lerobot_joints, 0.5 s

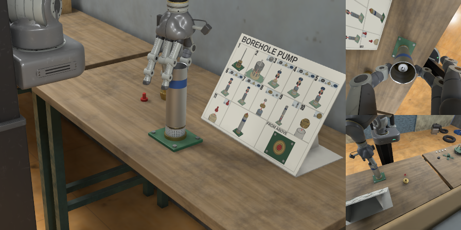R joints -41 49 -86 133 40 72 59, 391 -180 221, 0 0 -100, -94 -33 0, 53, tips 0 -40 176, 30 101 173, 0 36 178, -30 101 174. Torso joints 794. Base. Camera -523 -1358 806, 55 71 -44, 80 -60 2
{"j1.pos": -41.3, "j2.pos": 49.0, "j3.pos": -85.9, "j4.pos": 132.9, "j5.pos": 40.0, "j6.pos": 71.6, "j7.pos": 58.7, "grip.pos": 35, "thumb_x.pos": 0.0, "thumb_y.pos": -40.0, "thumb_z.pos": 175.7, "index_x.pos": 30.3, "index_y.pos": 100.7, "index_z.pos": 173.5, "middle_x.pos": 0.0, "middle_y.pos": 36.0, "middle_z.pos": 177.8, "ring_x.pos": -30.3, "ring_y.pos": 101.0, "ring_z.pos": 174.0, "t1.pos": 794.3, "forward.pos": 0.0, "left.pos": 0.0, "turn_left.pos": 0.0}

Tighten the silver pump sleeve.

{"j1.pos": -41.6, "j2.pos": 65.1, "j3.pos": -92.8, "j4.pos": 133.0, "j5.pos": 43.3, "j6.pos": 89.5, "j7.pos": 104.5, "grip.pos": 25, "thumb_x.pos": 0.0, "thumb_y.pos": -19.0, "thumb_z.pos": 170.7, "index_x.pos": 30.3, "index_y.pos": 94.7, "index_z.pos": 176.5, "middle_x.pos": 0.0, "middle_y.pos": 5.3, "middle_z.pos": 167.9, "ring_x.pos": -30.3, "ring_y.pos": 99.4, "ring_z.pos": 174.9, "t1.pos": 794.4, "forward.pos": -0.1, "left.pos": 0.0, "turn_left.pos": 0.0}
